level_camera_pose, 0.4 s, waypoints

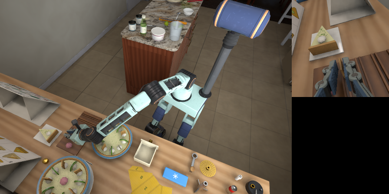R -429 920 445, -74 60 32, 40 0 92, 14. Base. Camera 979, 2 78 62, 100 -3 0
R393730361426560532540500592014 B500500500

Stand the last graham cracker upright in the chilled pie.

R393731361
